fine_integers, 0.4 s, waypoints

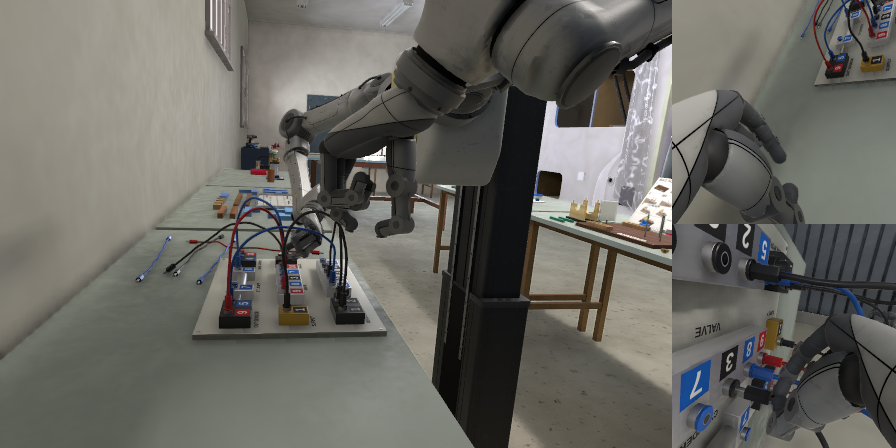R 366 -101 98, 77 39 -51, -45 89 1, 0, tips 18 43 124, 22 56 125, 7 49 68, -11 47 60. L 315 535 303, 0 0 -100, -70 71 0, 12, tips 16 -31 122, 18 -71 123, 6 -47 80, -11 -44 71. Base. Camera 419 973 400, -16 -97 -20, -99 15 5
36558,-10149,9797,-4857,20603,2879,0,1824,4315,12428,2202,5583,12466,680,4907,6787,-1077,4700,6016,31515,53522,30266,-11957,29048,27,1196,1644,-3063,12175,1810,-7086,12344,630,-4672,7965,-1080,-4358,7122,0,0,0

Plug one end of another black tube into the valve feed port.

36495,-10166,9269,-4864,20618,2871,0,2024,5816,11731,2237,4339,11676,679,4905,6795,-1075,4697,6024,31508,53523,30268,-11955,29045,48,1226,1694,-3071,12180,1791,-7092,12326,671,-4654,7970,-1082,-4336,7085,2,-7,-2
